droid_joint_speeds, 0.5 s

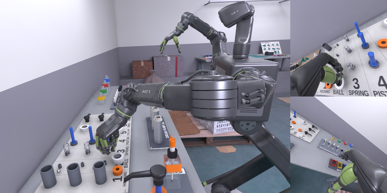R joints 21 118 23 113 117 -84 31, 329 -344 334, 0 0 -100, 100 0 0, 96, tips 15 -12 123, 21 106 124, 4 106 125, -13 107 122, -28 104 102. L joints 108 55 -114 104 61 -75 88, 536 318 41, -2 0 -100, -84 -54 1, 4, tips 15 -38 125, 23 -55 125, 7 -58 126, -9 -41 61, -21 -40 56. Torso joints 341. Base. Camera 313 822 413, 16 -94 -31, -99 -15 -4

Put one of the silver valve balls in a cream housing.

[-0.01, 0.01, 0.01, -0.01, 0.01, 0.00, 0.00, 0.00, 0.000, 0.000, 0.000, 0.000, 0.000, 0.000, 0.000, 0.000, 0.000, 0.000, 0.000, 0.000, 0.000, 0.000, 0.000, 0.27, 0.26, 0.13, 0.62, 0.19, -0.02, -0.42, 1.00, 0.000, 0.000, 0.000, 0.000, 0.000, 0.000, 0.000, 0.000, 0.000, 0.000, 0.000, 0.000, 0.000, 0.000, 0.000, -0.003, 0.000, 0.000, 0.000]
